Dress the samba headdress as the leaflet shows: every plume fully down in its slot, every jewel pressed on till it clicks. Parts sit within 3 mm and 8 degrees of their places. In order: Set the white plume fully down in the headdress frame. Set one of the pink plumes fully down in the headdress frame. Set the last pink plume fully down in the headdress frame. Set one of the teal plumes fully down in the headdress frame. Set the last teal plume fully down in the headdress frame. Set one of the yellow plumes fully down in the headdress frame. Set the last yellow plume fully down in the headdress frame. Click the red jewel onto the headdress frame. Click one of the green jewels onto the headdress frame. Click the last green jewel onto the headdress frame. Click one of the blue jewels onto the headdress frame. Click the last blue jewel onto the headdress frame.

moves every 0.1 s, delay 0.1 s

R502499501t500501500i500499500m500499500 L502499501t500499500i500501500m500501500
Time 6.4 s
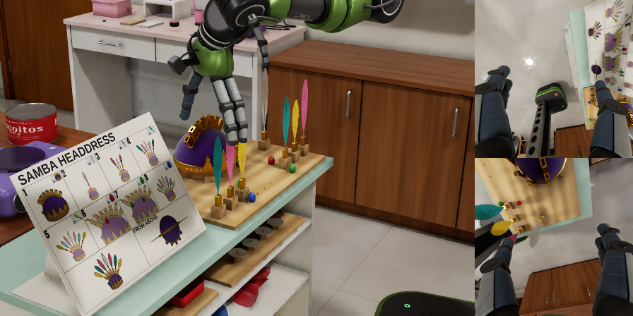C523 R503631753497600500426498568126t500425646i512574647m488574647e578560759 L485606547497600498438500579126t500575645i512426647m488426647e560559595

R498497504500496502500t500509500i500491500m500491500 L503500509500501501500t500491500i500509500m500509500
R491494510501490505500t500512500i500488500m500488500 L504502521499503503500t500488500i500512500m500512500
R486492517501483507500t500511500i500489500m500489500 L506504536499505505500t500489500i500511500m500511500
R484492522501477509500t500510499i500490499m500490499 L509506549499507507500t500489500i500511500m500511500
R487496528502472510500t500511500i500489500m500489500 L512506560498509508500t500489500i500511500m500511500
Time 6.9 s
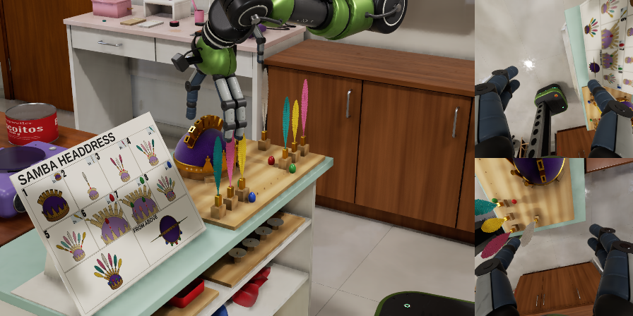C523 R500629756492600500419494559106t500438646i512561647m488561647e576557759 L486607554493600497441499581107t500563646i512439647m488439647e562565599

R492500532502468510500t500511500i500489500m500489500 L514507568498509509500t500489500i500511500m500511500
R498502536503465508500t500512500i500488500m500488500 L516507572498510510500t500489500i500511500m500511500
R503504539503463506500t500511500i500489500m500489500 L517507573498510510500t500489500i500511500m500511500
R509504541503462503500t500511500i500489500m500489500 L518506573498510510500t500489500i500511500m500511500
R514504541503461500500t500512500i500488500m500488500 L518506573498510510500t500489500i500511500m500511500
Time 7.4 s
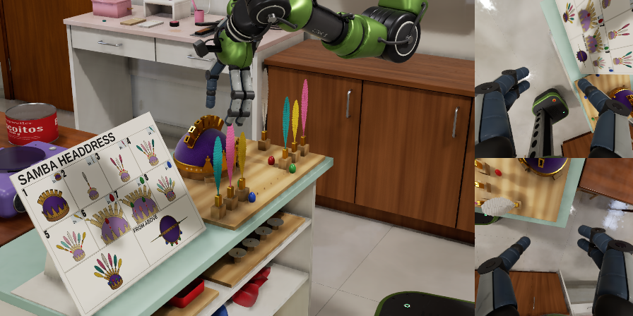C523 R496630770481598496403482517071t500455646i512544647m488544647e574554763 L491610581480598495452495588073t500545646i512456647m488456647e573584617

R518503542503461498500t500512500i500488500m500488500 L518506573498510511500t500489500i500512500m500512500
R520501542503461496500t500512500i500488500m500488500 L519506573498509511500t500488500i500512500m500512500
R523500542503461494500t500512500i500488500m500488500 L520505573498509510500t500488500i500512500m500512500
R526499542503462493500t500506500i500495500m500495500 L521504573498509510500t500488500i500512500m500512500
R528498541504462491500t500505499i500496499m500496499 L521504573498510510500t500496499i500504499m500504499
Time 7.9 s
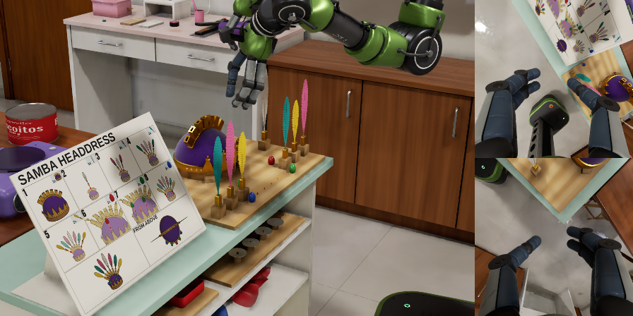C523 R503631786488599491408486464036t500473646i512526647m488526647e577556768 L497613610466594495465492593038t500528646i512473647m488473647e590595635

R529496541504462491500t500505500i500496500m500496500 L521504572498510511500t500496500i500504500m500504500
R531495540504462490500t500503499i500498499m500498499 L521504572498510511500t500497499i500502499m500502499
R532493540504462490500t500505498i500496499m500496499 L522503572499510511500t500493498i500505499m500505499
R533492540505462489500t500501500i500499500m500499500 L523503572499510511500t500498500i500501500m500501500
R534492540505462489500t500504500i500497500m500497500 L523503571499510511500t500497499i500503499m500503499
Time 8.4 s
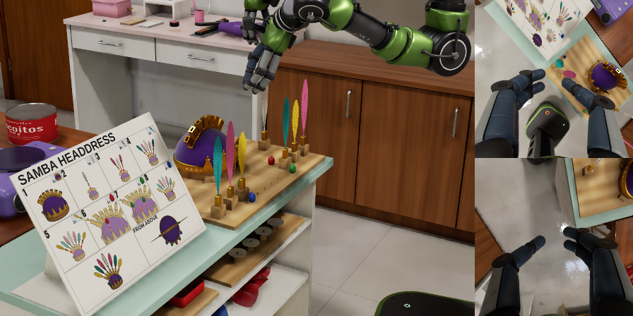C523 R515630803505600494438498422026t500479644i512522646m488522646e584565771 L505615639452588498479491597023t500520644i512479646m488479646e609600648

R535492539505462489500t500500501i500498501m500498501 L524503571499511511500t500500501i500500501m500500501
R536491538505463488500t500502500i500498500m500498500 L524502570499511511500t500502501
R536490538506463488500t500498500 L525502570499511511500t500502501
R536490537506463488500 L525502570499512512500
R536490536507463488500 L525503570500512512500
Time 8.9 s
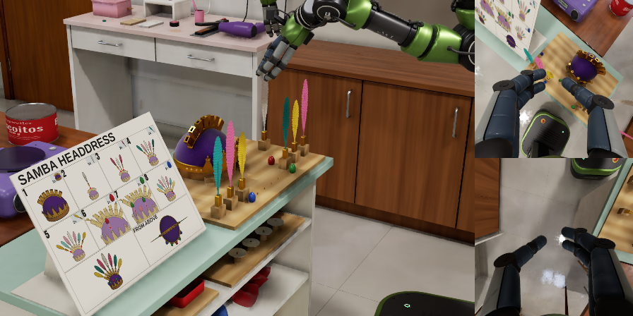C523 R528627818521598507486510402023t500480645i512520646m488520646e596577771 L514616668440580504495492600024t500521646i512480647m488480647e629599651

R536490535507464488500 L526502569500512512500
R534490532506466489500 L527503569501513512500
R531491530506468490500 L527503569501513512500
R527492525505472491500 L528503568501513512500
R523493521505477492500 L528503568501513513500
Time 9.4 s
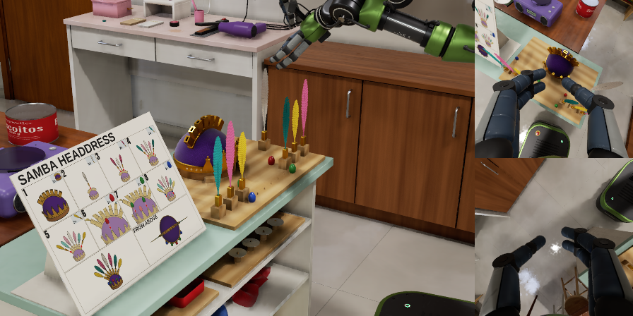C523 R542623832527593526535516408024t500478645i512520646m488520646e611587770 L524616696429569514513493599024t500521646i512480647m488480647e641596642

R516495515504484495500 L529504568501514513500
R510497508503491497500 L529504569502514513500
L530504568502514513500
L530504568502514514500
R501499500 L529503564502513513500
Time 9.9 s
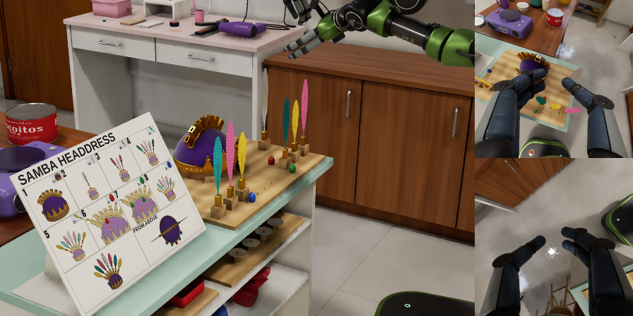C523 R547622837527590535552517416024t500478645i512520646m488520646e618591769 L535618723421555528531496595024t500521646i512480647m488480647e636596631

L527503558502512512500
L524502549502510510500
L520502540501509508500
L515501528501506506500
L509500516
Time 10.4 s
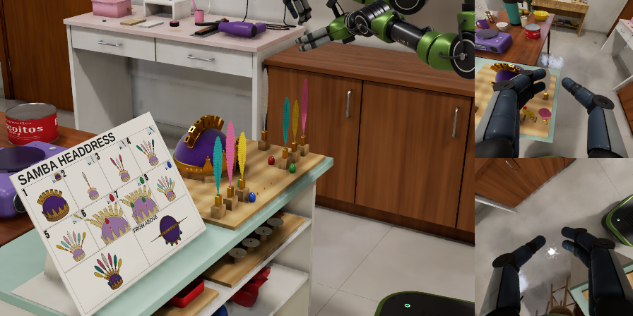C523 R547621837527590535552517416024t500478645i512520646m488520646e618591769 L544619744419542540544500590024t500521646i512480647m488480647e626597631

hold
hold
hold
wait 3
R501499499
R502499499 L502499499
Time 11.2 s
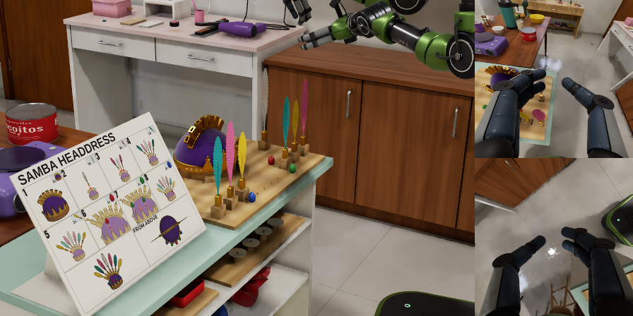C523 R547621837527590535552517416024t500478645i512520646m488520646e618591769 L546619747419541542546500589024t500521646i512480647m488480647e625598632

hold
hold
R501499499
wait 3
B500505500
B500512499
B501520499
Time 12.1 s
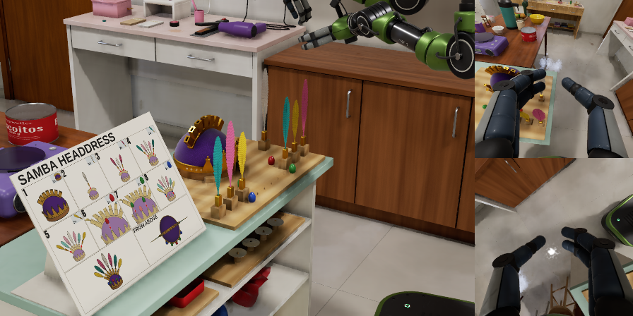C523 R547622837527590535552517416024t500478645i512520646m488520646e618591768 L546619746419541542546500589024t500521646i512480647m488480647e624598631

B501528499
B501536498
B502542497
B502548497
B502554497
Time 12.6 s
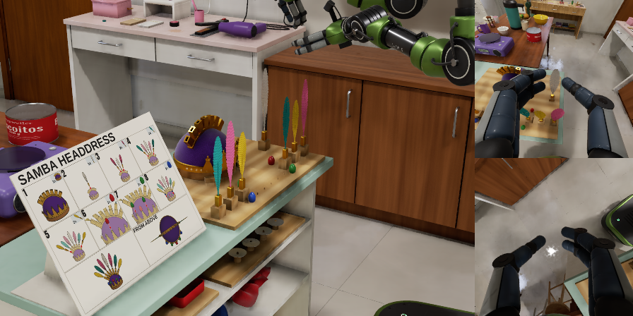C523 R541621822528590535551517416024t500478645i512520646m488520646e612591753 L539619732419541543547500588024t500521646i512480647m488480647e617598616

B502558497
B502562497
B502565497
B503567496
B503568496
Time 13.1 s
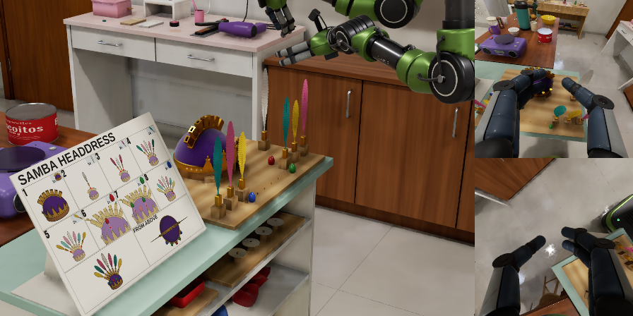C523 R530622794528590534550517415024t500478645i512520646m488520646e600591724 L527619703420541544548500588024t500521646i512480647m488480647e603598586

B502568496
B502567496
B503566496
B503563497
B502559497
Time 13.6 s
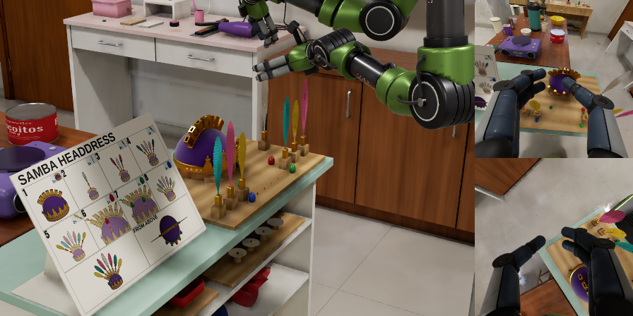C523 R516621761529590534549517414024t500478645i512520646m488520646e585591690 L512619671420541545549500587024t500521646i512480647m488480647e587598553

B502555497
B502550497
B501543498
B501537498
B501530498
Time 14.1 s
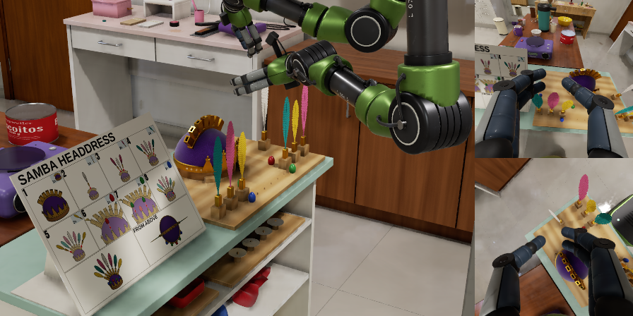C523 R505621735529589534548517414024t500478645i512520646m488520646e574591664 L499619645421541546550500587024t500521646i512480647m488480647e573598527

B501522498
B501514499
B500507500
hold
hold
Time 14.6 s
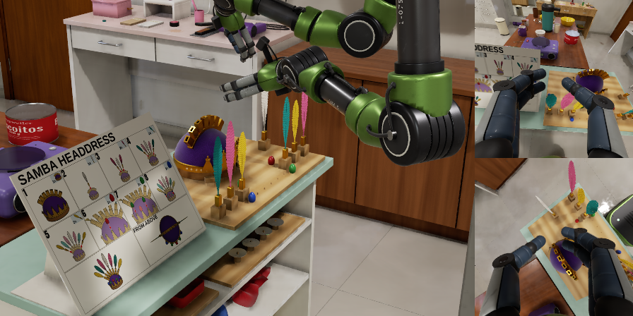C523 R501621726529589534547517414024t500478645i512520646m488520646e569591655 L495619636421541546551500586024t500521646i512480647m488480647e568598518

hold
hold
hold
hold
R501503499e499503500 L501503499e500504501
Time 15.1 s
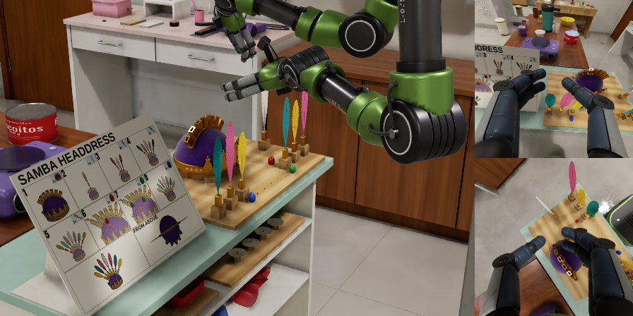C523 R501621727529590534547517414024t500478645i512520646m488520646e569591655 L496619637421541546551500586024t500521646i512480647m488480647e568598518

R501511500e499511500 L501511500e500512501
R502520500e500520500 L502520500e500520501
R501528500e500525500 L501528500e500526501
R501531499e500528500 L501531499e500528500
R500531499e500528500 L501531499e500529501
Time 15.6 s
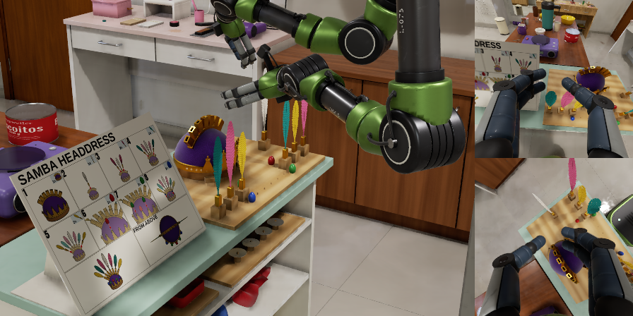C523 R501627727529590534547517414024t500478645i512520646m488520646e569596655 L496624636421541546551500586024t500521646i512480647m488480647e568603518

R501525499e499528500 L501526499e500529500
R501516499e499522501 L501516499e500522501
hold
hold
hold
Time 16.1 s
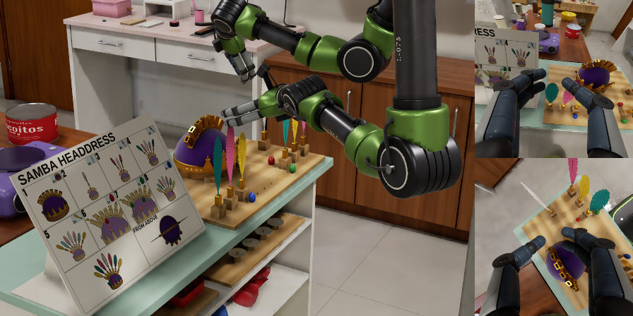C523 R501636727529590534547517414024t500478645i512520646m488520646e569606655 L495633636421541546551500586024t500521646i512480647m488480647e568612518

hold
R503511502502497497500
R505524505504494493500
R508540509506491489500
R510550511508488486500
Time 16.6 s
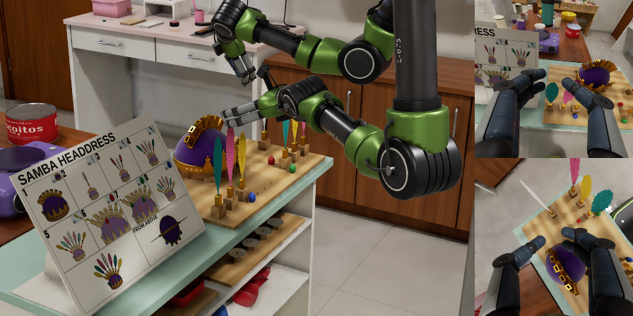C523 R502639727531588536550517415024t500478645i512520646m488520646e570607655 L495633636421541546551500586024t500521646i512480647m488480647e568613518

R512558513509486484500
R513561513509485483500
R515562514509484483500
R516560515508483483500
R516556516507482483500
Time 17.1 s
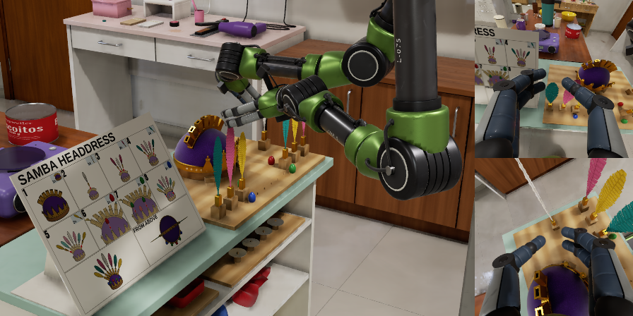C523 R506661733541575551567513427024t500478645i512520646m488520646e572608654 L495633636421541546551500586024t500521646i512480647m488480647e568613518

R516550517506483484500
R514541516505485486500
R512530515504487489500
R508518510503491493500
hold
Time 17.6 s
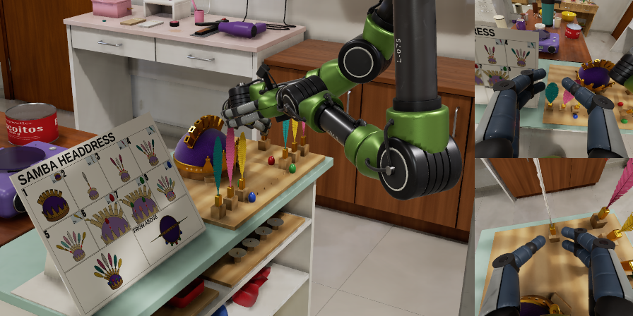C523 R512680740543561567583502444024t500478645i512520646m488520646e570606656 L495633636421541546551500586024t500521646i512480647m488480647e568613518

hold
hold
hold
hold
R502502503
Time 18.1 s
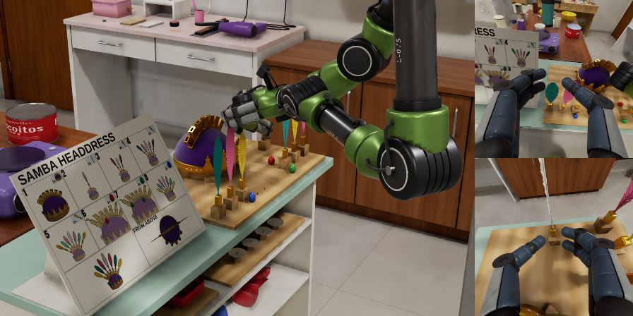C523 R513682742542559569585500448024t500478645i512520646m488520646e569606657 L495633636421541546551500586024t500521646i512480647m488480647e568613518

R504504506
R505506509
R506507510
R507508510
R507507510
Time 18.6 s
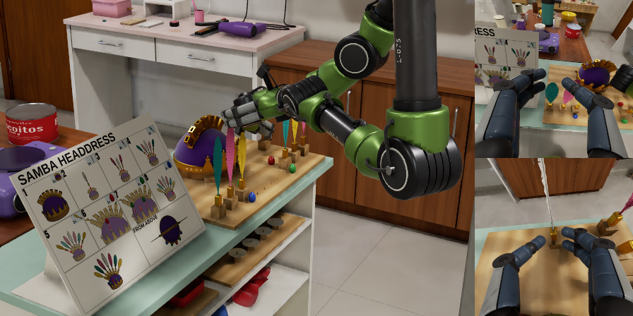C523 R514685745542559569585500448024t500478645i512520646m488520646e568605659 L495634636421541546551500586024t500521646i512480647m488480647e568613518

R506506508
R505505506
R503503504
hold
hold
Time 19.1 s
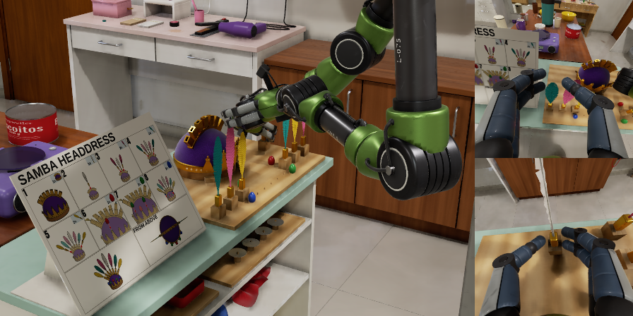C523 R516687748542559569585500448024t500478645i512520646m488520646e566603662 L495634636421541546551500586024t500521646i512480647m488480647e568613518

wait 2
Rt500504500i500496500m500496500
hold
Ri500496500m500496500
Rt500504500i500496500m500496500
Ri500496500m500496500
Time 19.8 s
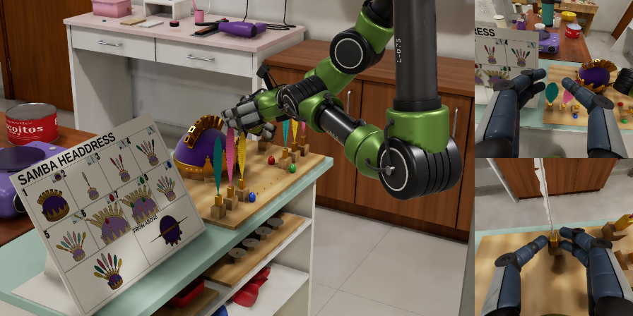C523 R516687748542559569585500448017t500482645i512516646m488516646e566603662 L495634636421541546551500586024t500521646i512480647m488480647e568613518

Rt500504500i500496500m500496500
Rt500504500i500496500m500495500
Ri500496500m500495500
Rt500499500i500501500m500494500
Rt500502499i500498499m500497499
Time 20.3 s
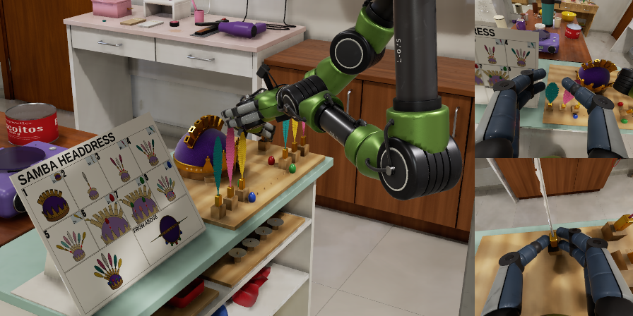C523 R516687748542559569585500448009t500486645i512512647m488513647e566603662 L496633636421541546551500586024t500521646i512480647m488480647e568613518

Rt500506497i500496498m500495497
Ri500495498
R501495500t500506498m500494497
R500487500t500505499
R500477499t500504499m500494498
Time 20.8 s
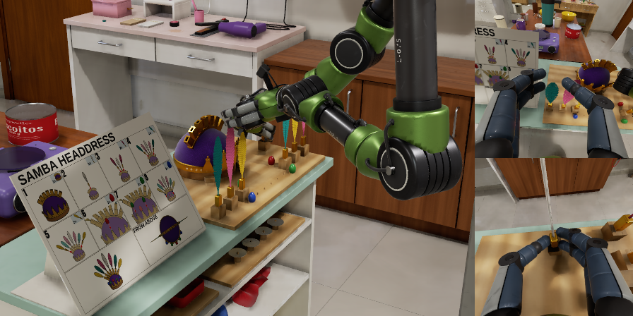C523 R516687748542559569585500448008t500487644i512512646m488513647e566603662 L495634636421541546551500586024t500521646i512480647m488480647e568613518

R499467499t500503499i500496499m500496499
R494460493501501500500i500497499
R483456486502501499500
R473456478502501499500
R464458471502501499500
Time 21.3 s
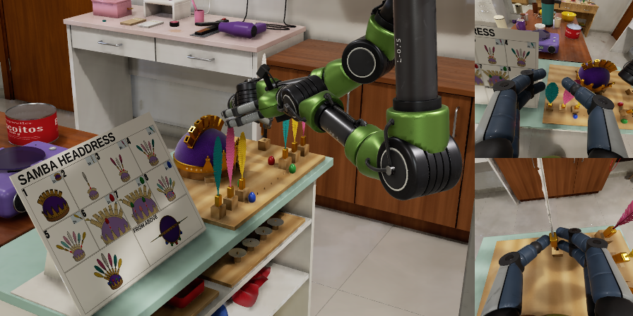C523 R514675747543558569585500447008t500487645i512512646m488513647e572607657 L496633636421541546551500586024t500521646i512480647m488480647e568613518

R460459467
R458460464
R457461463501500500500
R456462462
R457465462500499500500
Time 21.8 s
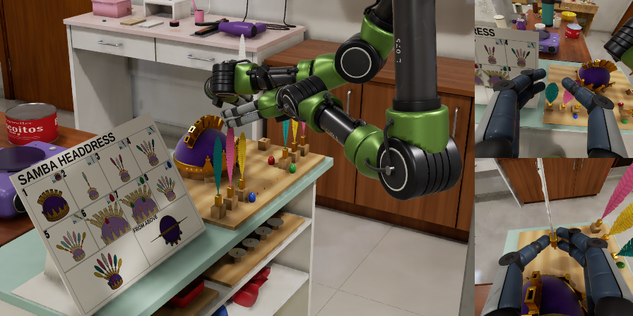C523 R498659734543556570585501447008t500487645i512512646m488512647e566605653 L495634636421541546550500586024t500521646i512480647m488480647e568613518

R457467462
R460474462499499500500
R464483464499498500500
R471493469498498500500
R478502476498498501500
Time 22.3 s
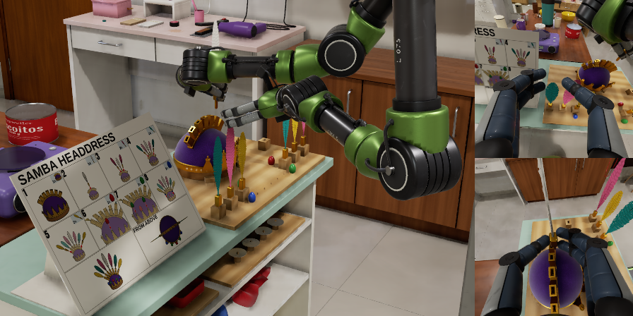C523 R481647720542557571586501448008t500487645i512512646m488512647e555600650 L495634636421541546550500586024t500521646i512480647m488480647e568613518

R486506484498499501500
R493506491
hold
hold
hold
